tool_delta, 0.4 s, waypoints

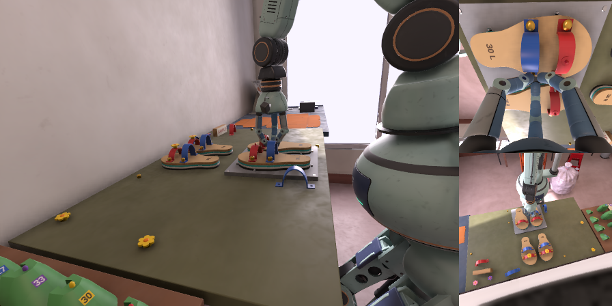R 115 185 681, 0 100 0, -64 0 77, 8, tips 0 -12 147, 11 6 147, -10 6 147. Base. Camera 254, -2 29 96, 100 8 0

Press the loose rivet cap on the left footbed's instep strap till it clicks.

R500500501500500500492t500504499i494497498m506496498 B500500500
